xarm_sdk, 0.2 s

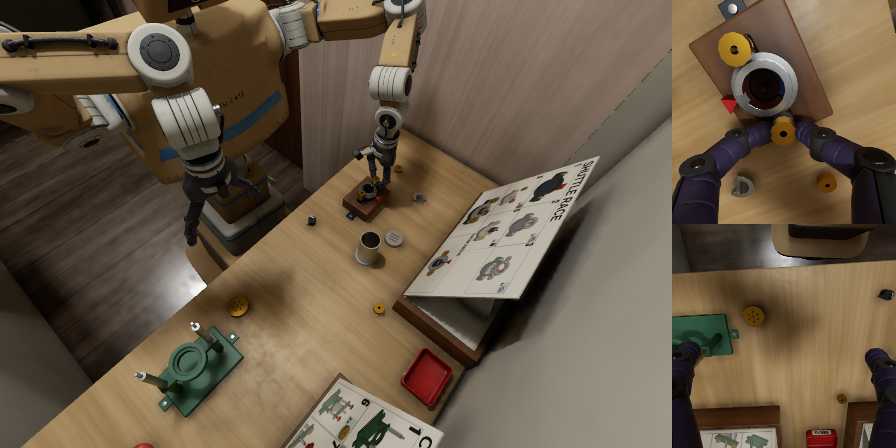R 368 -175 285, 0 0 -100, 0 100 0, 126, tips 0 -74 146, 0 74 147. L 402 261 84, 0 0 -100, -94 33 0, 15, tips 0 16 145, 0 -16 146. Base. Camera 744 -291 832, -35 40 -85, 69 72 6
right.set_servo_cartesian([368.1, -175.3, 285.1, -179.9, -0.1, 180.0])
right.set_gripper_position(850)
right.move_thumb(0.0, -74.4, 146.1)
right.move_index(0.0, 73.6, 146.7)
left.set_servo_cartesian([402.0, 261.3, 83.6, 179.8, 0.0, -109.3])
left.set_gripper_position(103)
left.move_thumb(0.0, 15.9, 145.3)
left.move_index(0.0, -16.0, 146.0)
base.move(0.0, 0.0, 0.0)

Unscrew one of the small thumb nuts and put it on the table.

right.set_servo_cartesian([368.2, -175.5, 285.1, -180.0, -0.1, 180.0])
left.set_servo_cartesian([401.9, 261.3, 83.4, 179.8, 0.0, -109.5])
left.set_gripper_position(120)
left.move_thumb(0.0, 18.1, 145.3)
left.move_index(0.0, -18.2, 146.1)
base.move(-0.1, -0.1, 0.0)
